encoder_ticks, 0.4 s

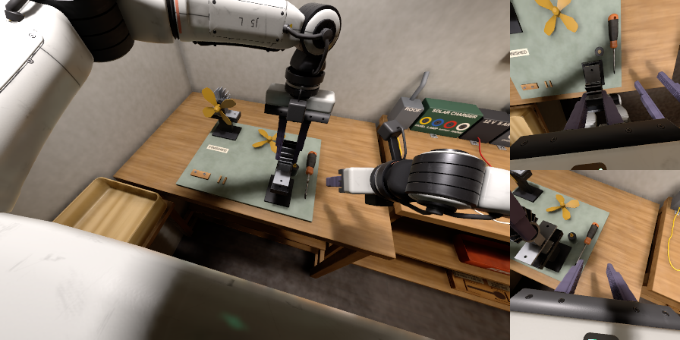R joints 83 50 -94 132 -130 76 74, 456 -138 148, 52 13 -84, 24 -97 0, 56. L joints 107 10 -107 78 -63 84 62, 461 20 202, -14 0 -99, -1 -100 0, 32. Torso joints 391. Base. Head 15 53. Camera 142 19 551, 58 16 -80, 26 -97 0
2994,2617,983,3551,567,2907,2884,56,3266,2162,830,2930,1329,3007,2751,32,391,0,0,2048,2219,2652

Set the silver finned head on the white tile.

2994,2616,983,3551,566,2909,2885,56,3264,2189,832,2961,1320,2980,2751,0,391,0,0,2048,2220,2651
